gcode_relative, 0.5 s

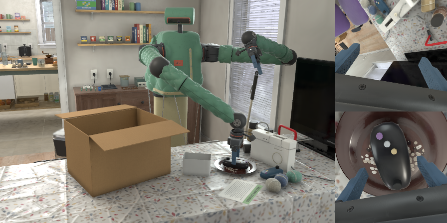R 897 16 50, 0 0 -100, 76 -65 -1, 91. L 702 245 492, 57 -1 -82, -59 69 -42, 110. Camera 2283 -822 709, -92 30 -25, 31 95 0

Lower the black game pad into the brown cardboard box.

T1 G91 G1 X-0.3 Y0.5 Z-23.3 A-0.1 B0.1 C0.3 S91.4
T2 G91 G1 X-0.8 Y0.4 Z0.4
